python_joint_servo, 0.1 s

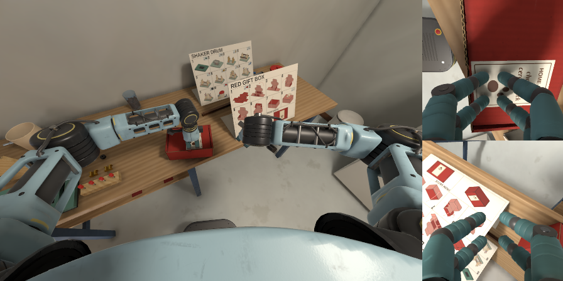R joints 65 51 -82 134 35 -100 -56, 445 -188 200, 55 -23 -80, -51 67 -54, 16, tips 18 -16 131, 19 16 131, -19 16 131, -19 -16 131. L joints 72 21 -91 87 68 -79 -110, 488 44 98, 11 0 -99, 99 3 11, 10, tips 19 14 131, 19 -12 131, -19 -12 131, -19 14 131. Torso joints 813. Base. Head -5 56. Camera 122 -7 651, 56 -5 -83, -9 -100 0
right.servo_j([1.141, 0.896, -1.431, 2.334, 0.607, -1.742, -0.970])
right.gripper.move(0.016)
right.move_thumb(0.018, -0.016, 0.131)
right.move_index(0.019, 0.016, 0.131)
right.move_middle(-0.019, 0.016, 0.131)
right.move_ring(-0.019, -0.016, 0.131)
left.servo_j([1.262, 0.374, -1.594, 1.519, 1.189, -1.384, -1.921])
left.gripper.move(0.010)
left.move_thumb(0.019, 0.014, 0.131)
left.move_index(0.019, -0.012, 0.131)
left.move_middle(-0.019, -0.012, 0.131)
left.move_ring(-0.019, 0.014, 0.131)
torso.move(0.813)
base.move(0.000, 0.000, 0.000)
head.move(-0.087, 0.978)

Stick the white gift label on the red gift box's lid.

right.servo_j([1.142, 0.895, -1.430, 2.336, 0.609, -1.745, -0.969])
right.move_index(0.019, 0.017, 0.131)
right.move_ring(-0.019, -0.017, 0.131)
left.servo_j([1.276, 0.385, -1.585, 1.545, 1.195, -1.401, -1.912])
left.gripper.move(0.017)
left.move_index(0.019, -0.019, 0.134)
left.move_middle(-0.019, -0.021, 0.134)
left.move_ring(-0.019, 0.015, 0.131)
